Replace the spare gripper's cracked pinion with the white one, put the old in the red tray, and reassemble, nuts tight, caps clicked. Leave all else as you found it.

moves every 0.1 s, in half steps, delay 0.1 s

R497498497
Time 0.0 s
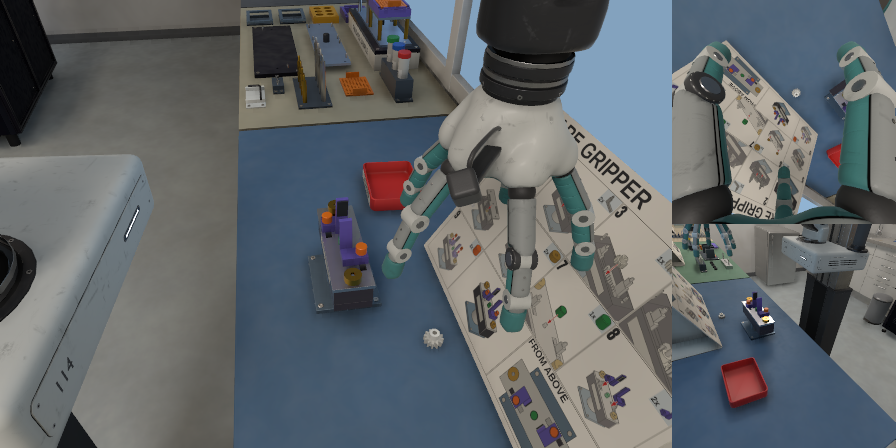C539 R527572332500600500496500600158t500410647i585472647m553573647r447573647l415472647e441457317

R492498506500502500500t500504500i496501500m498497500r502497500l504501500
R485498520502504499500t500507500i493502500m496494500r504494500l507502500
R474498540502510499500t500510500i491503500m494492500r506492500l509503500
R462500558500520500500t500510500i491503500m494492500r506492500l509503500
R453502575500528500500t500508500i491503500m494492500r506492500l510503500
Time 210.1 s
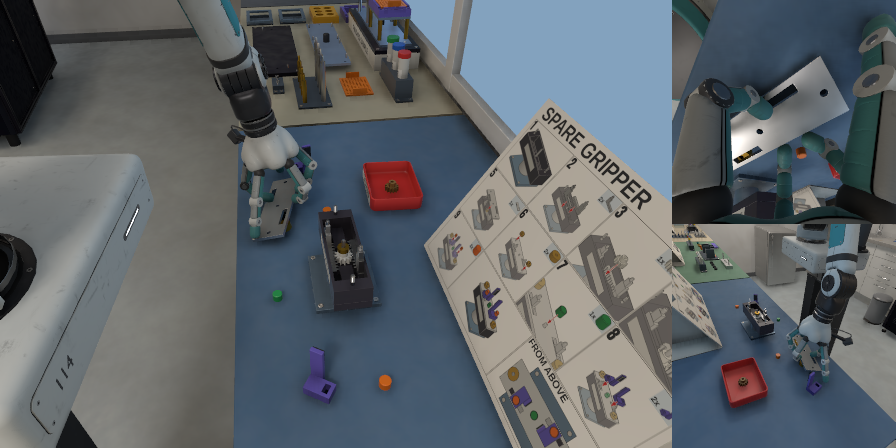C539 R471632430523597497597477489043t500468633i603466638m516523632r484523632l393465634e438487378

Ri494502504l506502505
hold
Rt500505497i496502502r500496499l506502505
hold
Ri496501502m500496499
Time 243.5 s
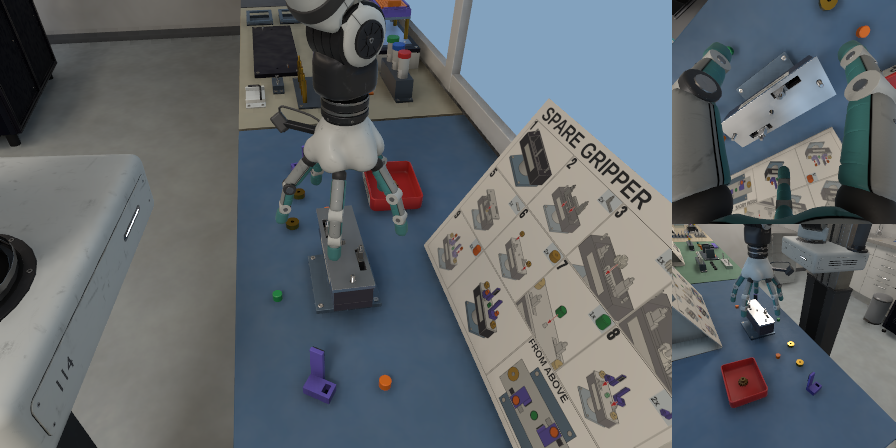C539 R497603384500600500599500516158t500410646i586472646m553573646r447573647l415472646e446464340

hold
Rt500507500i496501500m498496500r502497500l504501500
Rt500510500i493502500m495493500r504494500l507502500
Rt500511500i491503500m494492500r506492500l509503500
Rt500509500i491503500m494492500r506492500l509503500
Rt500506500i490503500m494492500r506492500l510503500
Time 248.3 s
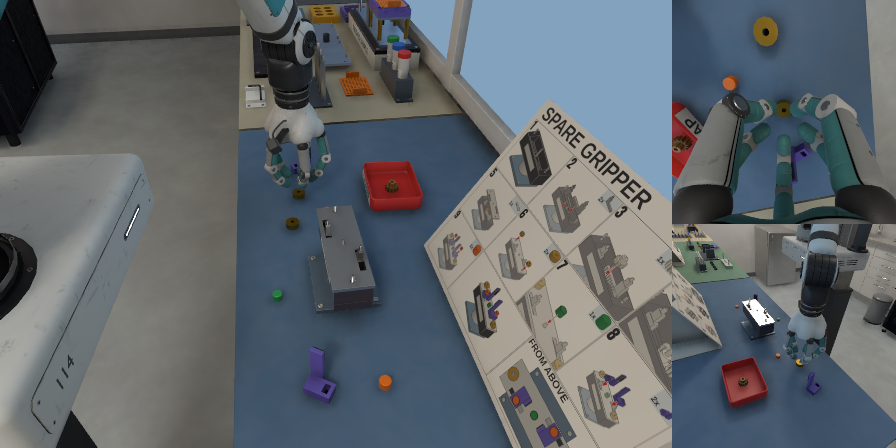C539 R476624436500600500465500594034t500475647i524492647m515520646r485520646l477493646e445486374

R499500498500500500500
hold
hold
R499512498
R499524496
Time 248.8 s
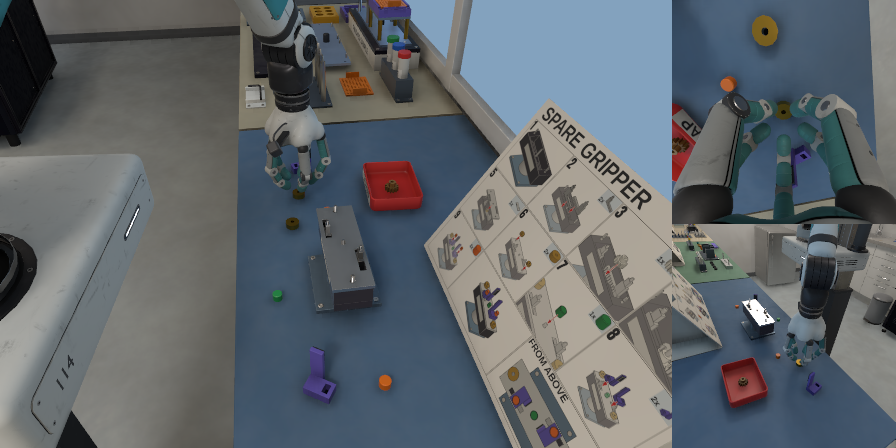C539 R476625436500600500465500594034t500475647i524492647m515520646r485520646l477493646e446487375

R499530496
R500526497
R499520498
R497512497
R497504497
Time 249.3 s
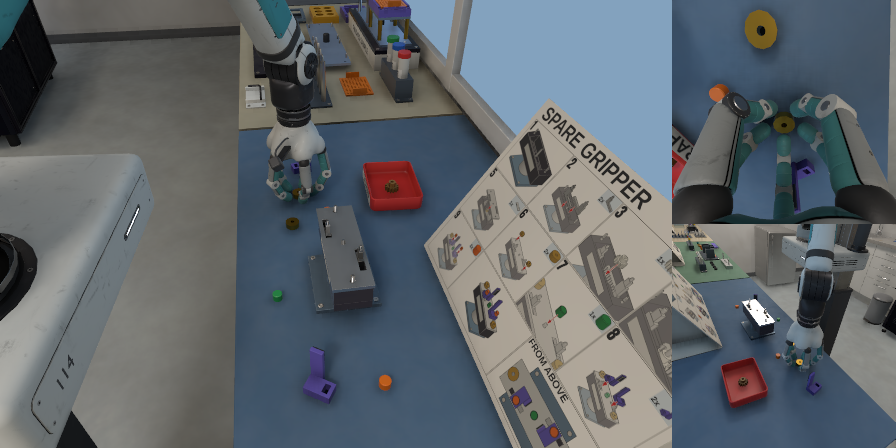C539 R477632436500600500465500594034t500475647i524492647m515520646r485520646l477493646e447491377

hold
R499498498
hold
Rt500502500i498501500m499499500r501499500l501500500
Rt500505500i495502500m497496500r503497500l504501500
Rt500505500
Rt500505500i495502500m497496500r503496500l504501500
Rt500505500i495502500m497496500r503496500l504502500
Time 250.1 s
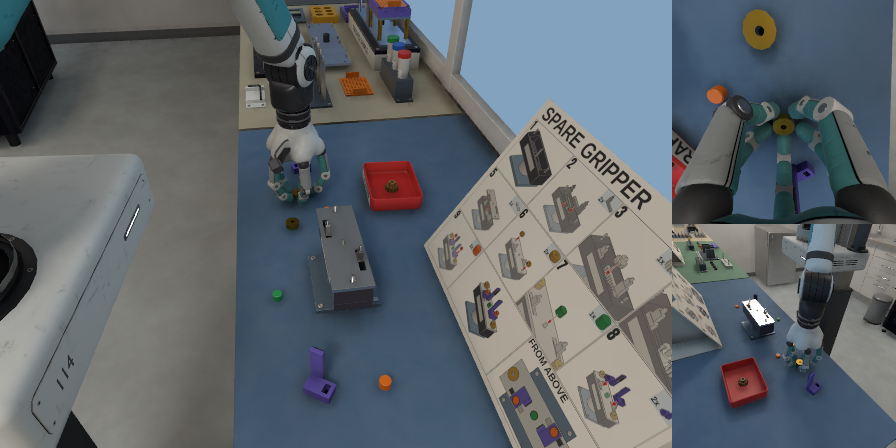C539 R476632436500600500465500594026t500479647i520494647m512517647r488517646l480493646e447491377

Rt500505500i495502500m497496500r503496500l504502500
Rt500500499i494502500m499500500r500499500l505502500
Rt500504497i495501497m496496497r503496497l504501497
Rt500509495i489503493m492489493r507490493l511503494
Rt500514493i483505488m489484489r511485489l517505489
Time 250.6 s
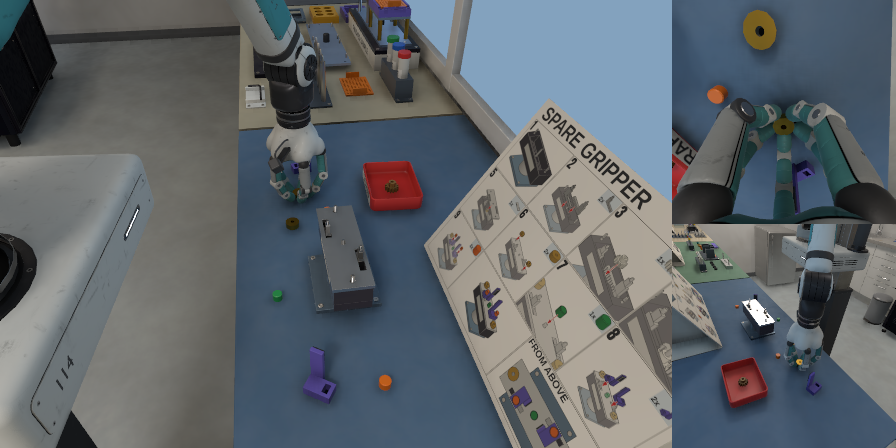C539 R476632436500600500465500594020t500482646i516495647m510515647r489515646l483494647e447491378

R499496498t500514493i482506489m489484489r511484489l517506489
R499488498
R499480496500498500500i484506490
R504470489500488500500l517505490
R508460478500472500500
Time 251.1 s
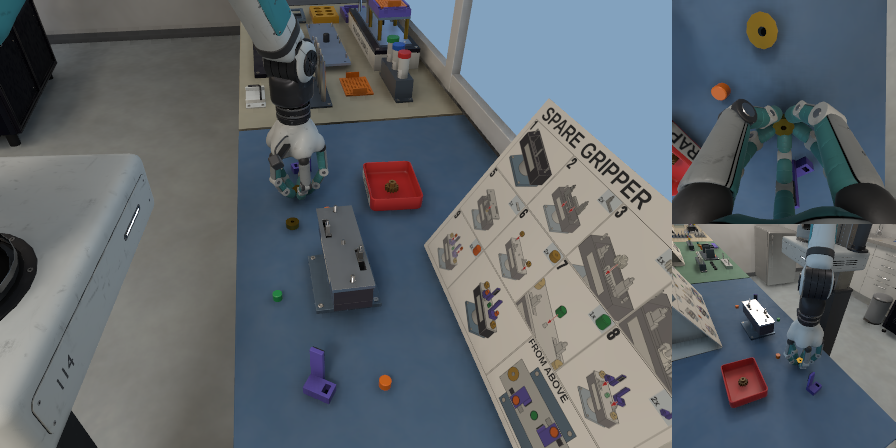C539 R477629435500600500461500592019t500483646i515495646m510514646r490515646l483495646e447489376

R518450462502450499500
R523446447500430500500
R525448443500416500500
R525454443500410500500
R523458444499408498500
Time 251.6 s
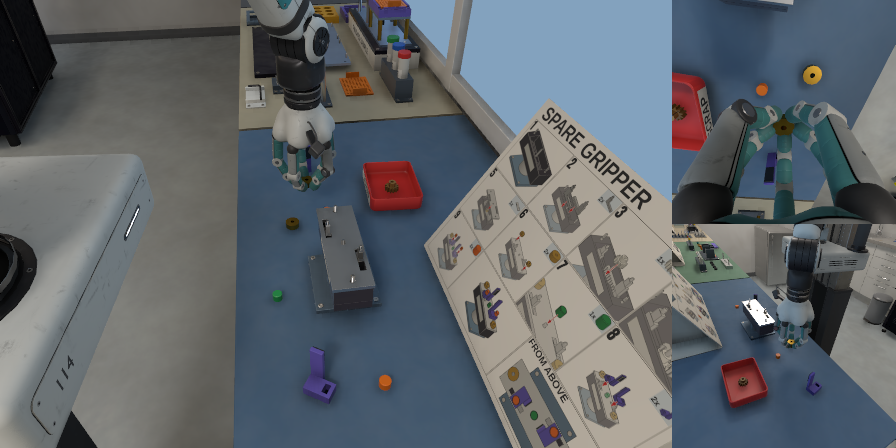C539 R483616423500600501414500550019t500483646i515495646m510514646r490515646l483495646e447477364

R523458444499406498500
R527458441500406500500
R527460439500408500500
R527464439499416498500m491484489r509484490l516506490
R525468440499426498500
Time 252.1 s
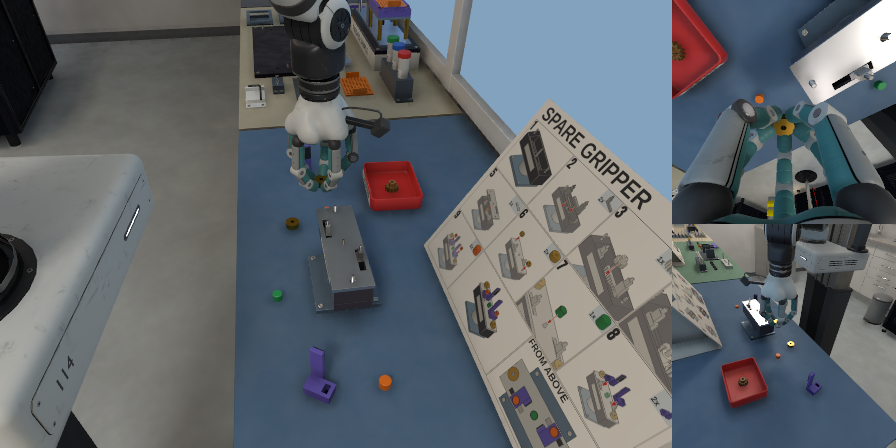C539 R490606407500600501405500470019t500483646i515495646m510514646r490515646l483495646e446469352

R522478448497444500500
R517492457498462501500
R508510475500480500500
R502518490
R499514498
